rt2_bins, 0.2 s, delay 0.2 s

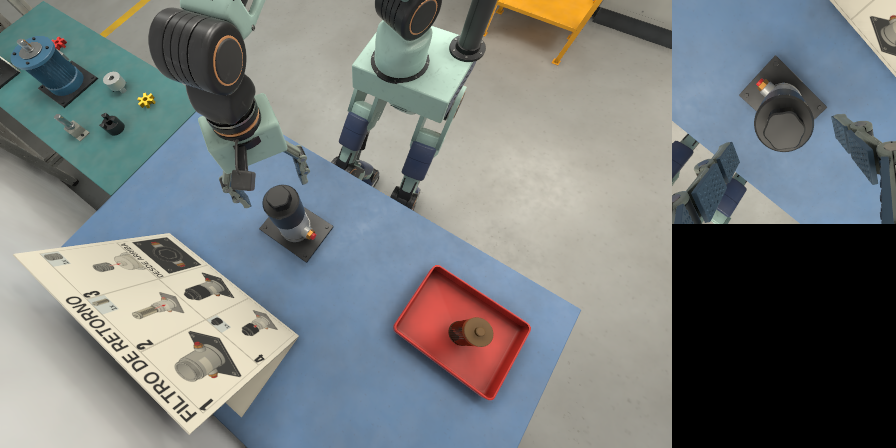R 528 -16 221, 1 0 -100, 82 -58 1, 100. Camera 673 250 721, -26 -24 -93, -52 85 -8

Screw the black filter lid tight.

0 116 128 141 126 103 128 70
